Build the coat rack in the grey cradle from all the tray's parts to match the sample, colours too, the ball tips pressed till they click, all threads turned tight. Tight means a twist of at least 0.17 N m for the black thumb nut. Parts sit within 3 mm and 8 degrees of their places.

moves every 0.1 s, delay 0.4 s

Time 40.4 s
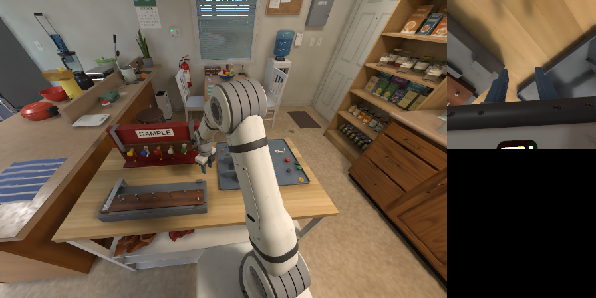C544 R476661380499600500553500585040e505537320

R552499516500530499500
R536500511500521499500
R520500505501511500500
R508500502501504500500
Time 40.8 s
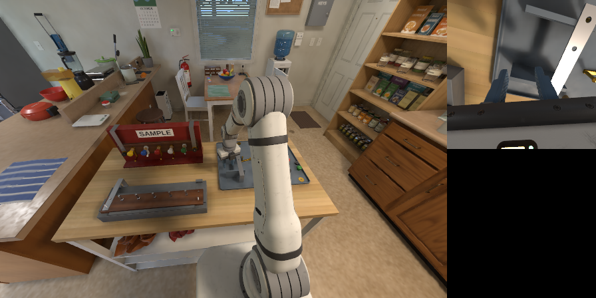C544 R509661388500600499593501535040e519536324

hold
hold
hold
hold
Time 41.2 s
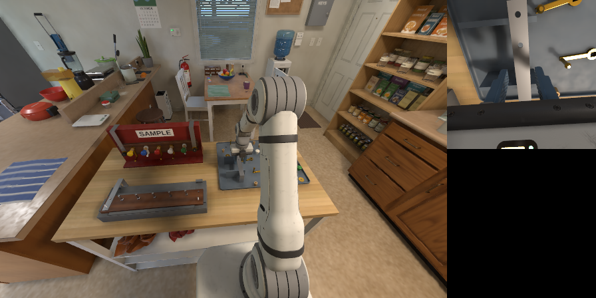C544 R522661392499600500600501509040e527537326

R500506500
R500512500
R500515500
R500512500
R500507499
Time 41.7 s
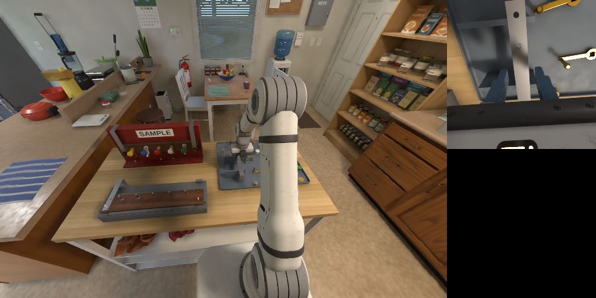C544 R522661392500600500600500510040e527537326

hold
hold
hold
R500499500500500500460
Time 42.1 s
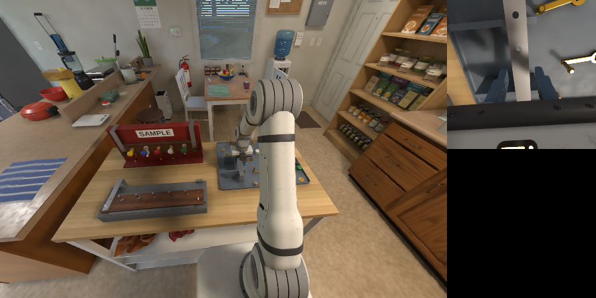C544 R522666392500600500600500510040e527539329

hold
hold
hold
hold
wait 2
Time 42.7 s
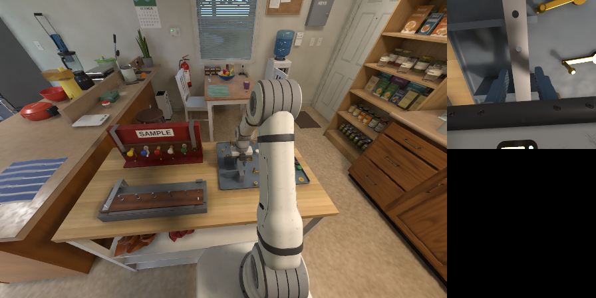C544 R522667392500600500600500510035e527539330

hold
R500497500
R500492500
R500482500
R500470500
R499462500
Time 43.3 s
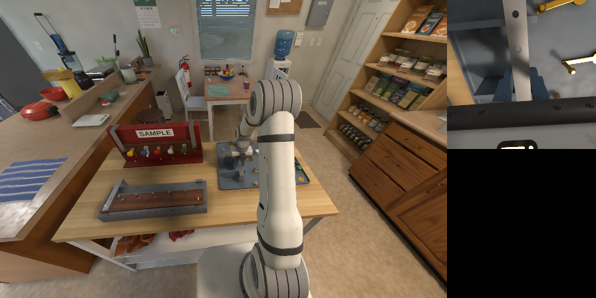C544 R522667392500600500600500510024e527539330

R499462499
R498471498499497500500
R496482497499492500500
R491491495500485500500
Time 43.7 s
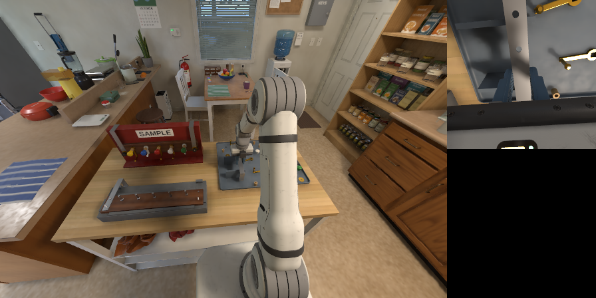C544 R522660392500600500600500510024e527536326

R486497492500479500500
R483499489500474500500
R482500488500471500500
R482499489500470500500
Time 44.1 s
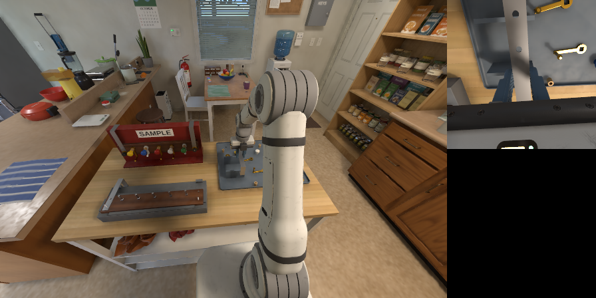C544 R522648392500600499599500515024e527532319

R482499489500470500500
R482500489500470500500
R482500488500470500500
R481499488499470500500
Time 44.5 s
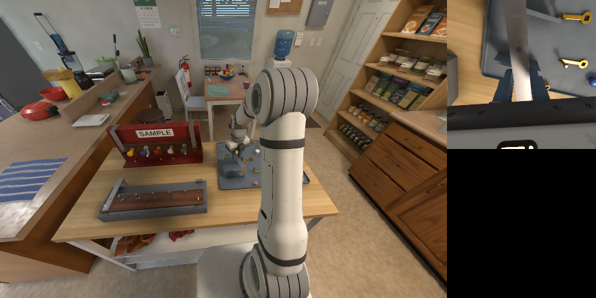C544 R515647388500600500588500548024e525530316

R481499488499470500500
R482499489500471500500
R482499488500471500500
R482499488500470500500
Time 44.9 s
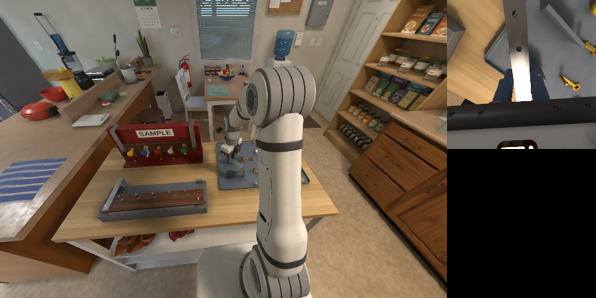C544 R508647383500600500559500581024e522529313

R481500489500470500500
R482500489500470501500
R482499488500470501500
R482499488500470500500
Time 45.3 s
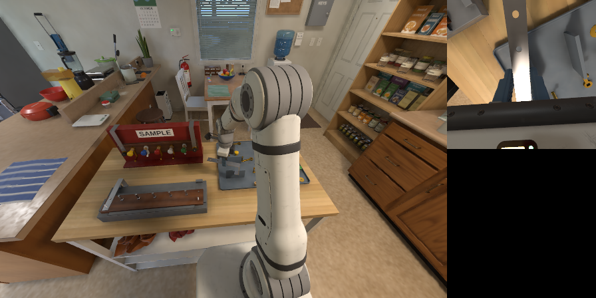C544 R500647378500600499521501598024e519528311

R482499489500470500500
R481500489500470500500
R482499489500471500500
R482499488500470500500
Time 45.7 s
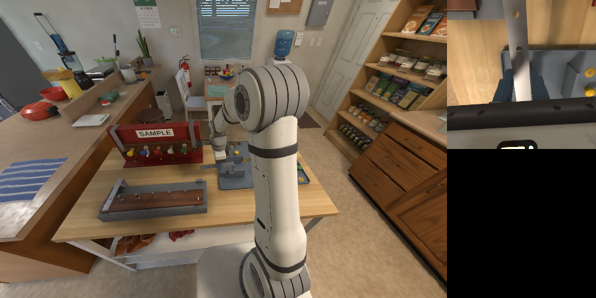C544 R493647374500600499482501598024e516527308

R482499488500470500500
R482501488500470500500
R481502489500470500500
R481506489500470500500
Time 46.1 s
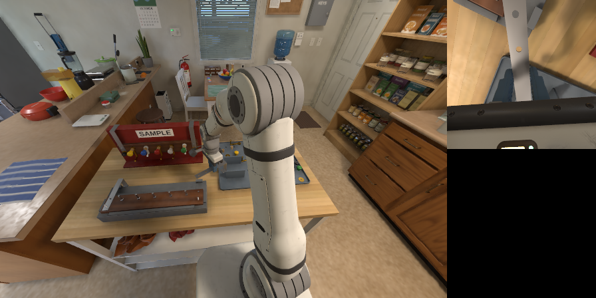C544 R485647369500600499438501579024e513527306

R482512489500471500500
R483518488500472500500
R484521489500473500500
R486519492500478500500
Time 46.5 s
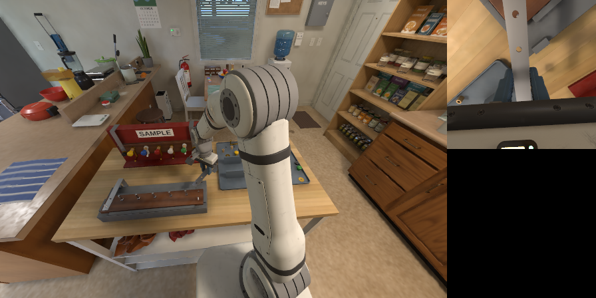C544 R477648364500600499411501545024e510527304

R491514495500485500500
R495507497500492501500
hold
hold
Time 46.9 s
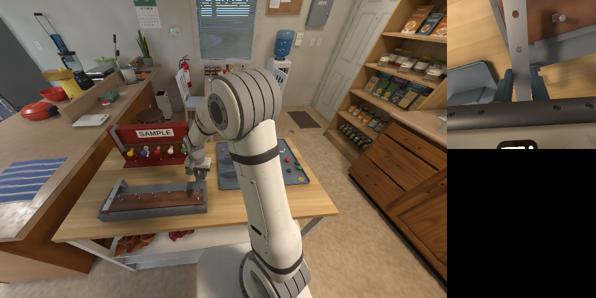C544 R470654360501600499400501506024e505529306

hold
R501501500
R501502499
R501504498
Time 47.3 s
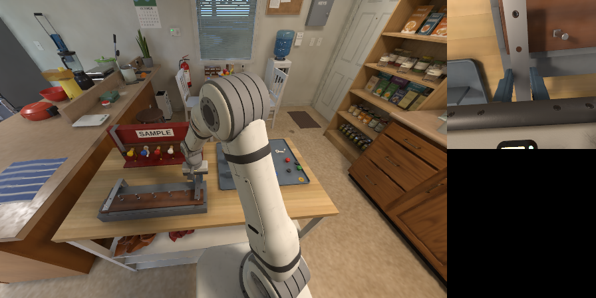C544 R467658358500600499400500491024e502531308

R500505498
R500507499
R500509500
R500511500
R500514500
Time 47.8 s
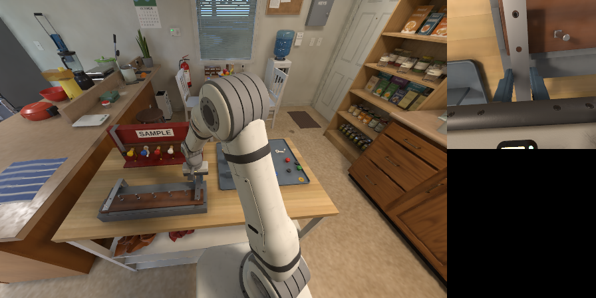C544 R467659358500600499400500491024e502531308

R500512500
R500508500
R500504500
hold
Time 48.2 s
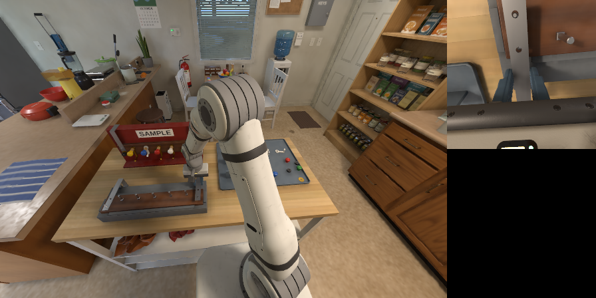C544 R467663358500600499400500491024e501532310

hold
R500494500
R500485500500499500500
R500478501502500500500
